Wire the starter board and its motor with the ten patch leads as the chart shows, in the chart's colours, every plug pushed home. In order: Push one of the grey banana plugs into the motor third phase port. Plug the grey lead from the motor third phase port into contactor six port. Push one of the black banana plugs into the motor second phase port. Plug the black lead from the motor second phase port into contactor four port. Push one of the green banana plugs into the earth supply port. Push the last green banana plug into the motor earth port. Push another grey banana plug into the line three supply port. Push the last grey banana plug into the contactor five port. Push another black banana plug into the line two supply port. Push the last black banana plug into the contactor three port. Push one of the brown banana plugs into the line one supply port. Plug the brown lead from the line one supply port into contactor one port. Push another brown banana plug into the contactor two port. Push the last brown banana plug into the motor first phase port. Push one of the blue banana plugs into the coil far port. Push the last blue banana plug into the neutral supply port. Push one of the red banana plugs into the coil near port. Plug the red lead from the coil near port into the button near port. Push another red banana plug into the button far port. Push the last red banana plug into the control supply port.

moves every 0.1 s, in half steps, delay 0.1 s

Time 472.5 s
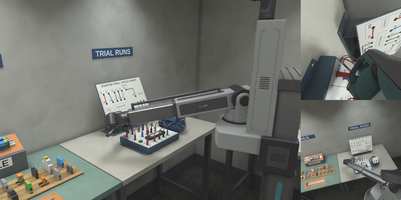C515 R464652610562571533463489592000t515544600i520553602m507533570r492529564l483531557e470613568

hold
R501504502t504509496i503487490m500500501r499500500l500500501
R500492503t503500501i501497497m500501507r500500503l500500505
R500490503t502490504i499509502m499502512r499501509l500501511
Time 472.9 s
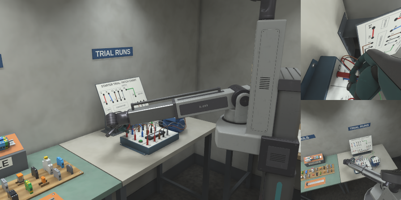C515 R464652610563571533463490592000t515544600i520553603m507533570r492529564l483531557e470613568

Rt501487504i498514502m499503513l500501508
Rt500486504i498515503m499503510
R503498503t500490502i498508501m500501505r500501503l500501502
R500498503t500496500i499502501m500501503r500501503l500501502
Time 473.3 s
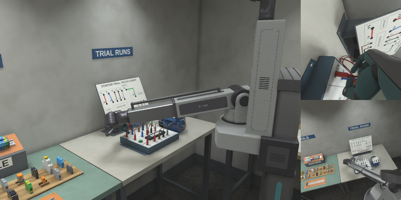C515 R463650609563570533463490592000t517534604i519563604m506535583r491530573l482531565e470612568

R497496500t501500499i500499500m500501503r500501503l500501502
R494488499r500501503l500501504
R490480498t500501499m500501502
R486472496
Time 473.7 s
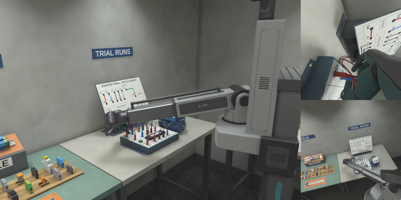C515 R463649609563570533463490592009t518528604i518567605m506536587r491531577l482532568e469611568

R487464493t499498500i499502500m500500499
R493450485499496498500t499495500i499505500
R504440473498488494500t499492502i499508500
R525442461495472481500i499507500
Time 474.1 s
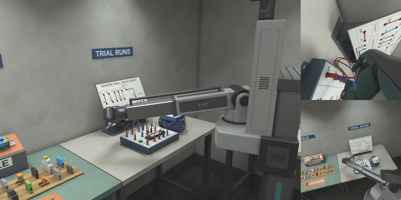C515 R461641607563570534462490592011t517526604i517569605m506537587r491531579l482533570e468603566

R546448452492458471500
R559456449491450466500t500498500
R565460450491448466500
R567462449491450463500
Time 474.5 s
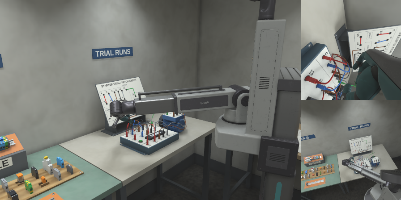C515 R469629597563560548437504577021t517520606i516576605m506536587r491531579l482533570e482594555

R567462449491450463500
R566462452490448465500
R568462453490450465500
R566460452491452466500
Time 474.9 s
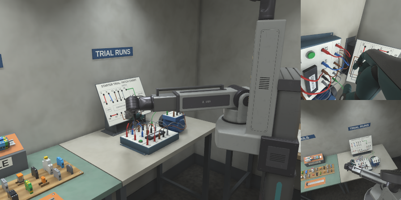C515 R483620587555548568416528547021t517520605i516576605m506536587r491531579l482533570e504586546

R562460453492456471500
R553460460494472479500
R540462467497488490500
R522476482
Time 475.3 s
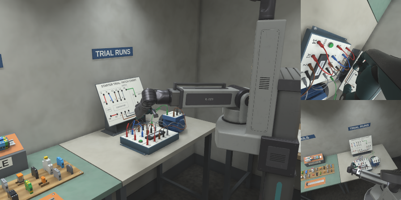C515 R496612577540542581414547518021t517520605i516576605m506536587r491531579l482533570e523577540

hold
R498500504499502498500
hold
hold
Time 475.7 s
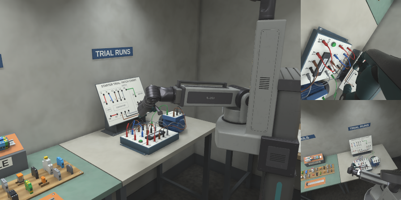C515 R499609574540542581414549517021t517520605i516576605m506536587r491531579l482533570e526574538

hold
hold
hold
hold
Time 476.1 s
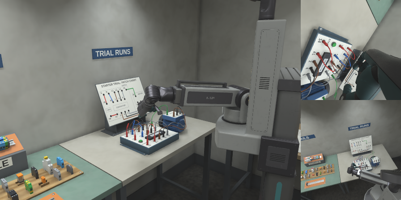C515 R499609574540542581415549517021t517520605i516576605m506536587r491531579l482533570e526574538

hold
hold
hold
hold
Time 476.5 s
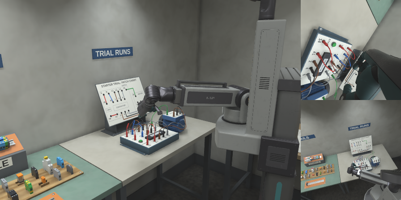C515 R499609574540542581415549517021t517520605i516576605m506536587r491531579l482533570e526574538

done
